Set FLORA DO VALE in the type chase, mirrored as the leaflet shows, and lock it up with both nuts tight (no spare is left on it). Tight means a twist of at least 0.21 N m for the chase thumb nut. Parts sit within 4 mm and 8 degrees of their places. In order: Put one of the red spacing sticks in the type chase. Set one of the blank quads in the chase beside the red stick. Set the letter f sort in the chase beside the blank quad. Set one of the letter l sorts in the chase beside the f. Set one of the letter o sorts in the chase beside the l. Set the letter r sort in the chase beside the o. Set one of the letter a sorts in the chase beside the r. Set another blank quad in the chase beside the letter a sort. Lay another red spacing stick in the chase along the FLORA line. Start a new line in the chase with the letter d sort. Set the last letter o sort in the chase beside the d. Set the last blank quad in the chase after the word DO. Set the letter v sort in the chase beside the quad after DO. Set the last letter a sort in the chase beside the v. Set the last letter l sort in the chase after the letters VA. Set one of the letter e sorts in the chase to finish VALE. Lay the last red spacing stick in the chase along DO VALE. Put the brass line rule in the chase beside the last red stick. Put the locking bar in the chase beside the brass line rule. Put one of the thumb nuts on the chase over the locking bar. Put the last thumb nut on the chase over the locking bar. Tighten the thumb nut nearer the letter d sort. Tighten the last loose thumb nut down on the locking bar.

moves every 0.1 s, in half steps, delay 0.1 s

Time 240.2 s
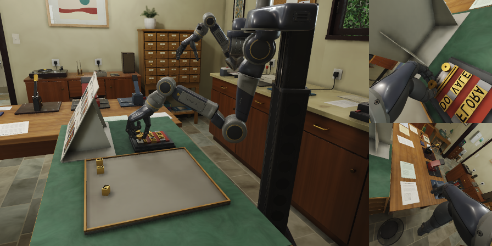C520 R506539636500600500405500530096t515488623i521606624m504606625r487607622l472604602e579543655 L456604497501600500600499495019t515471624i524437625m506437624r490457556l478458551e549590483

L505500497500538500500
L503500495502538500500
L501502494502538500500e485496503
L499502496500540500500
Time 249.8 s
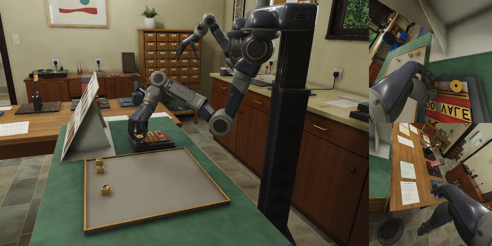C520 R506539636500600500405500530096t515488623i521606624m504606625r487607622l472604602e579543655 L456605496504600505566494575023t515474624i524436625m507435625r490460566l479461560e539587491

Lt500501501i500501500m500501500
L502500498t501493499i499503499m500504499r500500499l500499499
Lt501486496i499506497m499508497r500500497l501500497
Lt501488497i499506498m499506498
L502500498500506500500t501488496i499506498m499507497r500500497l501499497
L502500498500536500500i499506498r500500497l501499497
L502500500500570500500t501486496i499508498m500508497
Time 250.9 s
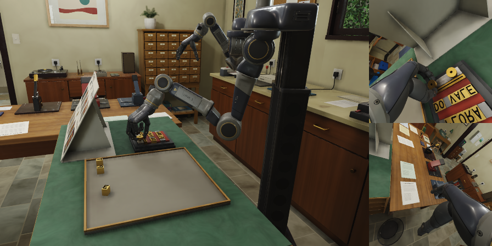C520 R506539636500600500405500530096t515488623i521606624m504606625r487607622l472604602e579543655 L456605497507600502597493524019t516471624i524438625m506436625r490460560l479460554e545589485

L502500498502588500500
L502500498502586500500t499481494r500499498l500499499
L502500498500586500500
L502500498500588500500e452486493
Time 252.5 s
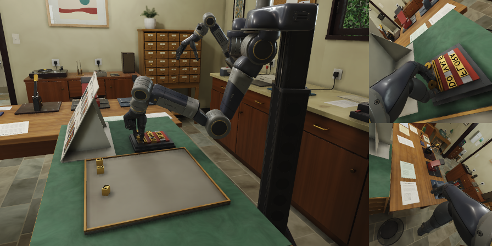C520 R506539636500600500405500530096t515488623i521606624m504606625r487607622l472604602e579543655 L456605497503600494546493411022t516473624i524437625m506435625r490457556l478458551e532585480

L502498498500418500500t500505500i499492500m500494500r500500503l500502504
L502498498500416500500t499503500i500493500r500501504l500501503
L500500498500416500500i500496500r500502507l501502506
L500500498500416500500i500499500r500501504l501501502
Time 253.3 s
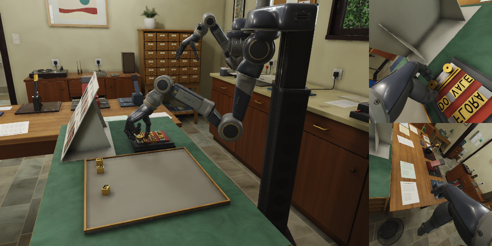C520 R506539636500600500405500530096t515488623i521606624m504606625r487607622l472604602e578543655 L456604497507600502599493515035t515478624i524428625m506428625r490459564l478460556e545589485

L501500496498416500500r500500502l500500502
L502500498498420500500
L502500500500450500500r500501501
Ll501501501
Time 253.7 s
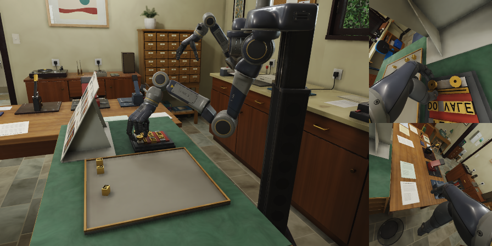C520 R506539636500600500405500530096t515488623i521606624m504606625r487607622l472604602e578543655 L456605497504600504571494570035t515478624i524428625m506428625r490459566l478460559e540587490

hold
hold
Lt500495500i500505500m500505500
L500498498
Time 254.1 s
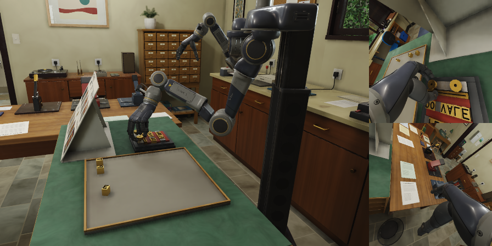C520 R506539636500600500405500530096t515488623i521606624m504606625r487607622l472604602e579543655 L456605497504600505566493575035t515478624i524428625m506428625r490460566l479461560e539587491

Li500505500m500505500
Lt500496500i500505500m500505500
Lt500496500i500505500m500505500
Lt500501500i500505500m500505500
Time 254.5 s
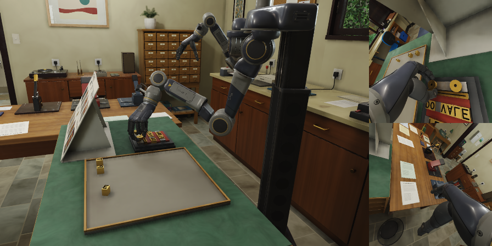C520 R506539636500600500405500530096t515488623i521606624m504606625r487607622l472604602e579543655 L456604497504600505566493575024t515474624i524434625m506434625r490460566l479461560e539587491

Lt500497499i500502499m500502499
L502500498t501488497i499505498m500505497r500500498l500499498
Lt502479494i498508497m500508496r500500497l500500497
Lt502478493i498509497m500510496l501500497
L502500498500520500500i498510497r500500497l501500497
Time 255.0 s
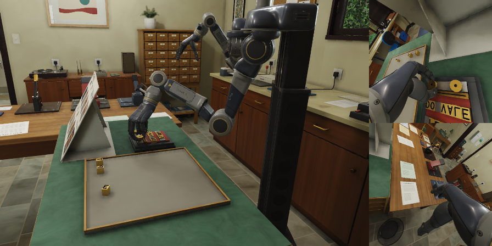C520 R506539636500600500405500530096t515488623i521606624m504606625r487607622l472604602e579543655 L456605497504600505566493575020t515471624i524436625m506436625r490460564l479461558e539587491

L501500496500554500500m499510496r500500497
L501500496500578500500l500500498
L501500496502586500500r500500497l500500498
L501500496502586500500
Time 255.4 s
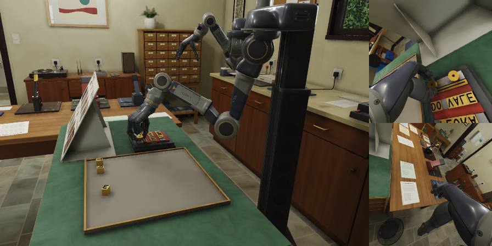C520 R506539636500600500405500530096t515488623i521606624m504606625r487607622l472604602e579543655 L456605497506600502592493540019t516471624i523436625m506437625r491460561l479461555e543589488

L501500496500586502500i499511497r500500497l500499498
L502500498500588502500
L502500498502588500500
L501500496502586498500t499480494r499499499l500499499
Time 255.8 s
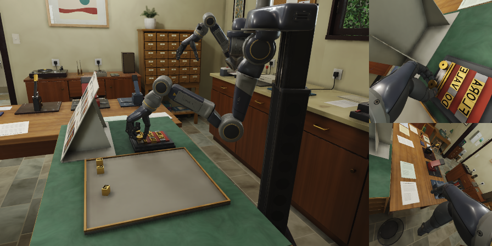C520 R506539636500600500405500530096t515488623i521606624m504606625r487607622l472604602e579543655 L456605497506600498598494483019t517471624i524436625m505437625r491460558l479460553e545589484

L502500498500586500500
L502500498500586500500
L503500497500588500500r500499499l500499499
L503500497502568500500
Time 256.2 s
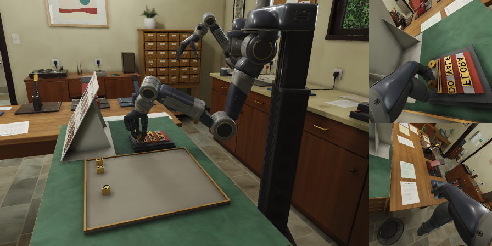C520 R506539636500600500405500530096t515488623i521606624m504606625r487607622l472604602e579543655 L456605497504600495561493421019t516471624i524436625m505437625r490460557l479459552e537587481

L501500496502532498500
Lt498480494r500498499
hold
hold
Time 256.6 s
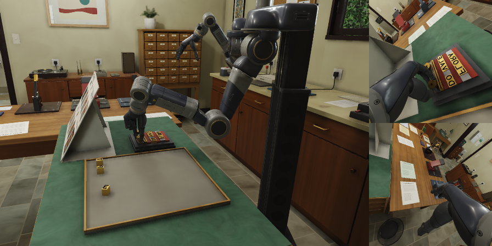C520 R506539636500600500405500530096t515488623i521606624m504606625r487607622l472604602e579543655 L456605497503600495541494409019t516471624i524436625m505437625r490458556l478458551e531584479

L501498496500496500500t499490497i499506498m500504498
L501498496500494500500t501500500i500500501m500501500r500501500
L500498498498494500500t501502500i500499500m500499500
L500498498498488500500t500503500i500498500m500498500
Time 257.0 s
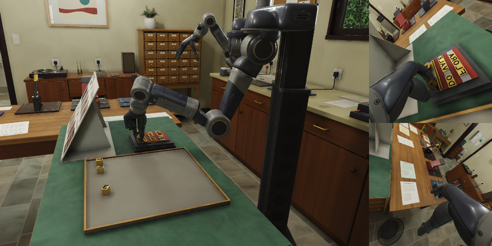C520 R506539636500600500405500530096t515488623i521606624m504606625r487607622l472604602e579543655 L456605497503600495543494410020t516471624i524435626m505436625r490457556l478458551e531585479

L502498498500460500500t500503499i500497499m500497499
L502498498500430500500t500505500i500494500m500494500r500501502l500501501
L502498498500418500500t499504500m500494500r500501504l501503503
L503500497500416502500l500502505
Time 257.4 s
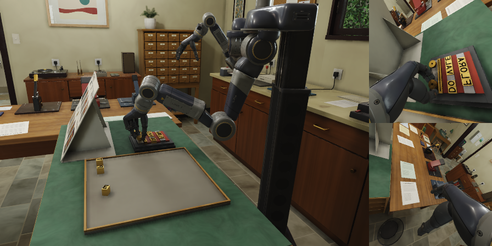C520 R506539636500600500405500530096t515488623i521606624m504606625r487607622l472604602e579543655 L456604496506600496574493433030t516476624i524430626m506431625r490459557l478459552e536587481

L500500498500416502500m501498500r500501506l500501503
L500500498500416500500l500500502
L500500498500416500500r500500504l501500502
L502500498500416500500r500500502
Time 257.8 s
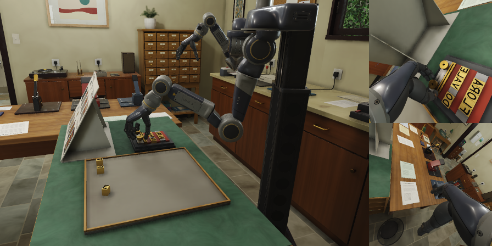C520 R506539636500600500405500530096t515488623i521606624m504606625r487607622l472604602e579543655 L456604496507600499599493490034t515478624i524428626m506428625r490460563l478461556e545589483

L502498498500416500500r500500502l500500502
L500498498500416500500l500500502
L500500498500414500500
L502502498500420500500l500500502
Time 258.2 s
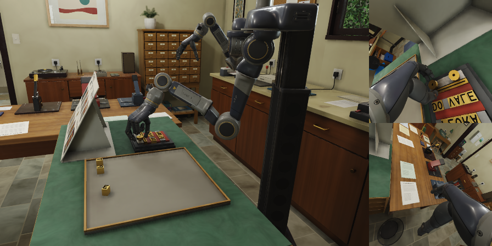C520 R506539636500600500405500530096t515488623i521606624m504606625r487607622l472604602e579543655 L456604496506600504585493552034t515478624i524428626m506428625r490460566l479461558e543589487

L502500498500452500500
L500498498500484500500
hold
hold
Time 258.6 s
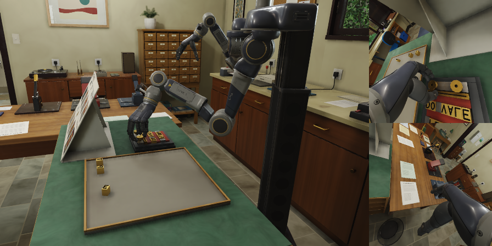C520 R506539636500600500405500530096t515488623i521606624m504606625r487607622l472604602e579543655 L456604496504600505566494575034t515478624i524428626m506428625r490460566l478461560e539587491

L502500498t500496500i499506499m500504500
hold
Lt500496500i500506500m500504500
Lt500496500i500504500m500504500
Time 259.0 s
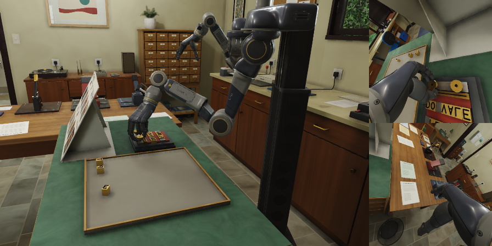C520 R506539636500600500405500530096t515488623i521606624m504606625r487607622l472604602e579543655 L456605496504600505566494575027t515475624i523433625m506432625r490460566l478461560e539587491

Li500504500m500504500
Lt500501500i500505500m500504500
Li500500501m500505500
Lt500495499i500502499m500501499
Lt501486497i499505498m500504498r500499498l501500498
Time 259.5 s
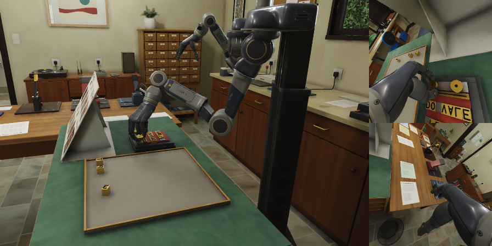C520 R506539636500600500405500530096t515488623i521606624m504606625r487607622l472604602e579543655 L456604496504600505566494575023t515475624i524437626m507436625r490460566l478461560e539587491

L502500498t501483496i499507497m499506497r500500497
L502500498500506500500t501485496l501500497
L500500498500536500500i499507498m499507497r500500497l501500497
L502500498500570500500r500500497
L502500498500584500500t500485496i499507498m500507497l500500498
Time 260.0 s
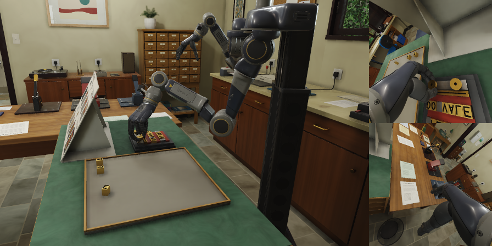C520 R506539636500600500405500530096t515488623i521606624m504606625r487607622l472604602e579543655 L456605497505600504574493566019t516471624i524437625m506437625r491460563l479461557e540587489

L502500498502586500500t500483495i498509497m500508497r499500497l500500498
L502500498502586500500t500481494i498510497m500509497l500500498
L502500498500586500500t500480494m500510497r500499497l500499498
L502500498500586500500r500499498l500499498
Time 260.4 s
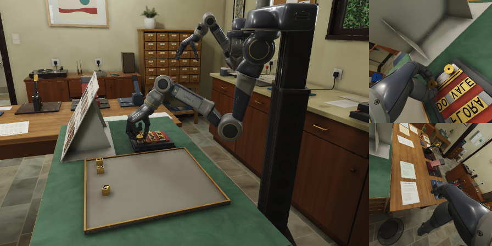C520 R506539636500600500405500530096t515488623i521606624m504606625r487607622l472604602e579543655 L456605497507600501599493508019t516471624i524437625m506437625r490460559l479461554e545589484

L502500498502588500500m500510496r500499498l500499498
L502500498502588500500r500499499
L502500498502586500500e454484494
L502500498500586500500
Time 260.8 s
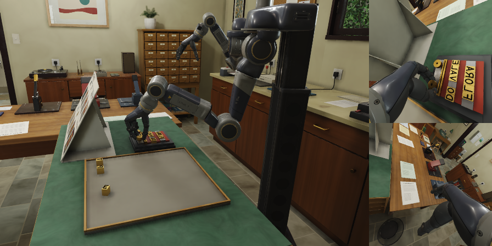C520 R506539636500600500405500530096t515488623i521606624m504606625r487607622l472604602e579543655 L456605497506600496583493445018t516471624i524438625m506437625r490459557l478459552e541588482

L502500498500582500500t499480493r499499499l500499499
L503500497500550500500
L501500496502516500500
L500500498500502500500
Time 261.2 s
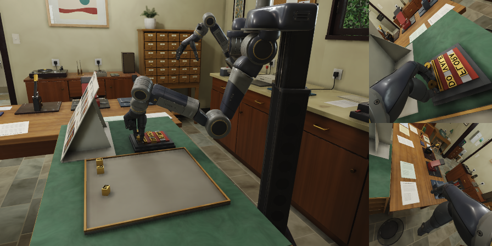C520 R506539636500600500405500530096t515488623i521606624m504606625r487607622l472604602e579543655 L456605497503600494543493410018t516471624i524438625m506437625r490458556l478459551e531584480

hold
Lt499485496i499508498m500507497r500499500
L500498498500498500500t500495499i500503499m500503499
L500498498500494500500t500501500i500499500m500499500r500501500
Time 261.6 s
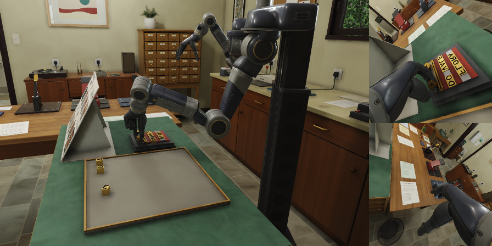C520 R506539636500600500405500530096t515488623i521606624m504606625r487607622l472604602e579543655 L456605497503600494542493409019t516471624i524438625m506437625r490458556l478458551e531584480

L502498498500492500500t500502500i500498500m500498500r500501500
L503498497500488500500t500503500i499496500m500497500
L503498497500460500500t500504500i500496500m500496500
L500498498500430500500t500505500i500492500m500494500r500501502l500501504
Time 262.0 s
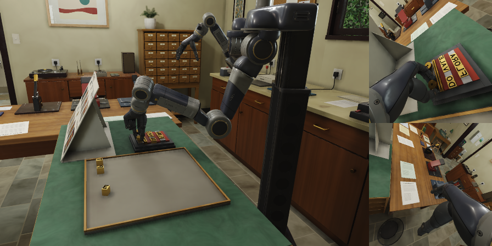C520 R506539636500600500405500530096t515488623i521606624m504606625r487607622l472604602e579543655 L456604497503600494547493412024t516474624i524435625m506434625r490458556l478458551e532585480

L502498498500418500500t499503500i500494500r500501506l500501503
L502500498500416502500i500497500l501502506
L500500498500416502500l500500503
L500500498500416500500r500500502l500500503
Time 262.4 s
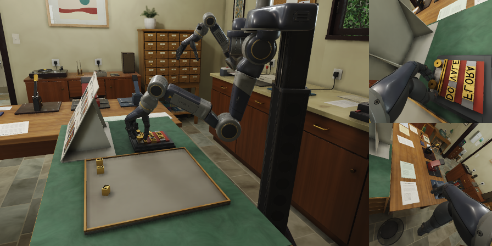C520 R506539636500600500405500530096t515488623i521606624m504606625r487607622l472604602e579543655 L457604496506600497591493460034t515478624i524428625m506428625r490460561l478460556e542589483

L500500498500416500500r500500502l500500502
L502500498500416500500r500500502
L502498498500416500500r500500502
L500498498500416500500r500500502l501500501
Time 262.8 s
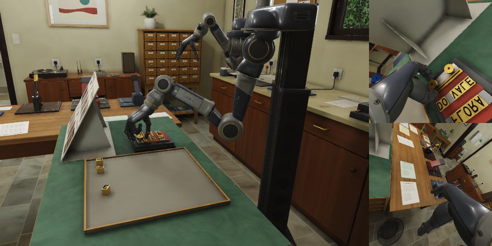C520 R506539636500600500405500530096t515488623i521606624m504606625r487607622l472604602e579543655 L457604496507600502597493523034t515478624i524428625m506428625r490460564l478460558e546589485

L500500498500416500500r500500502
L500502498500422500500
L502500498500452500500l500501501
L502498498500484500500
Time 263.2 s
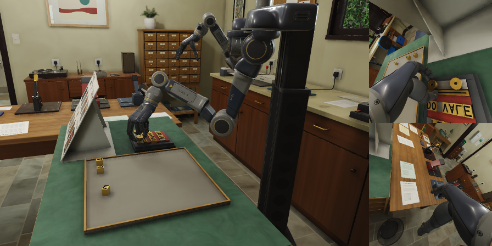C520 R506539636500600500405500530096t515488623i521606624m504606625r487607622l472604602e579543655 L456605497504600505568493573034t515478624i524428625m506428625r490460566l479460559e540587490

hold
L503500497500500500500
hold
L500500498t500496500i500504500m500504500
Lt500495500i500505500m500505500
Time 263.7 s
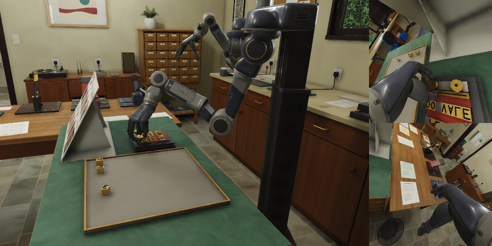C520 R506539636500600500405500530096t515488623i521606624m504606625r487607622l472604602e579543655 L457605496504600505566494575034t515478624i524428625m506428625r490460566l478461560e539587491

Lt500495500i500505500
Lt500496500i500505500m500505500
Lt500496500i500505500m500505500
Lt500501500i500505500m500505500
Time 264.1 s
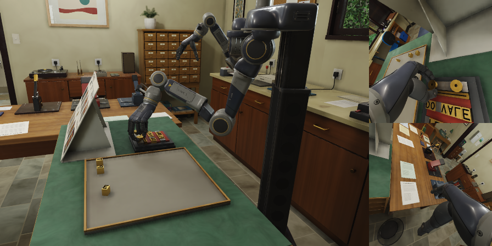C520 R506539636500600500405500530096t515488623i521606624m504606625r487607622l472604602e579543655 L456605496504600505566494575025t515474624i524433625m506433625r490460566l478461560e539587491

Li499500500m500505500
Lt500494499i499503499m500502499
Lt501484496i499506498m500504498r500500498l501499498
Lt501483496i499508498m500506497r500500497
L502500498500506500500l501500497
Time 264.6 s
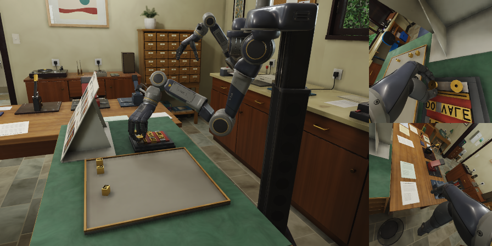C520 R506539636500600500405500530096t515488623i521606624m504606625r487607622l472604602e579543655 L456605496504600505566493575020t515472624i524436626m506437625r490460566l479461559e539587491

L500500500500536500500i499509497m500508497r500500497l501500497
L500500500502570500500r500500497
L500500500502584500500m500507497l500500498
L502500500500586500500t502484495m500507497r500500497l500500498
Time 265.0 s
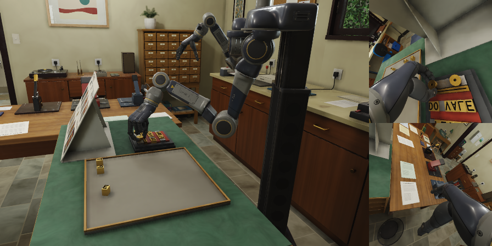C520 R506539636500600500405500530096t515488623i521606624m504606625r487607622l472604602e579543655 L456605496506600504584493554019t515472624i524437625m506438625r490460562l479460556e542588488

L502500500500586502500t502481494i498510497m500508496l500500498
L502500500500588502500t502479493i498511497m500509496r500499497l500499498
L502500500500588500500t503478493l500499498
L502500500502586500500r500499498
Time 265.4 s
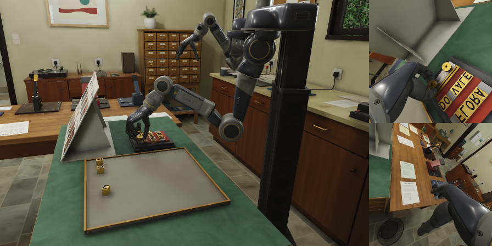C520 R506539636500600500405500530096t515488623i521606624m504606625r487607622l472604602e579543655 L456605497506600499599493491019t515471624i524437625m506438625r490460559l479460553e546589484

L502500500502586500500r500499498l500499498
L502500500500588500500
L504500501500588500500
L504498499500580500500i498512496r499498499
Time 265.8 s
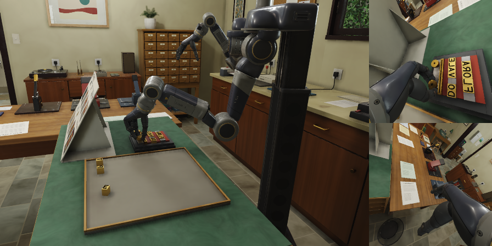C520 R506539636500600500405500530096t515488623i521606624m504606625r487607622l472604602e579543655 L456605497505600496573493432019t515471624i524437625m507438625r490458556l478459551e538587481

L502498498500550500500
L502500498500518500500
hold
hold
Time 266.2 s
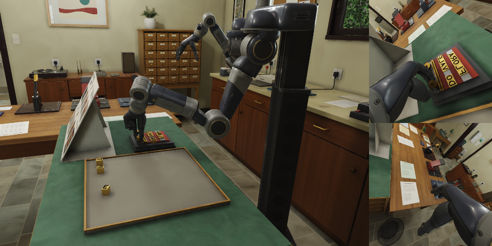C520 R506539636500600500405500530096t515488623i521606624m504606625r487607622l472604602e579543655 L456605497503600494541493409019t516471624i525437625m507438625r490457556l478459551e531584479

L502498498500496500500t501484495i498509497m499507497
L502498498500494500500t500494499i499503499m500502499
L502498498500494500500t500501500i500499500m500499500
L502498498500486500500t500502500i500498500m501498500
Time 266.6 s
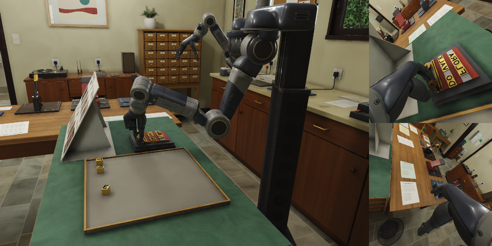C520 R506539636500600500405500530096t515488623i521606624m504606625r487607622l472604602e579543655 L456605497503600494543493410019t515472624i525437625m506438625r490457556l478459551e531584479

L502498498500460500500t501503500i500497500m500497500
L500498498500432500500t501504500i500496500m500496500
L500498498500418500500t501506500i500493500m500493500r500502504l500500503
L502498498500416502500t500503500i499495500l500501503
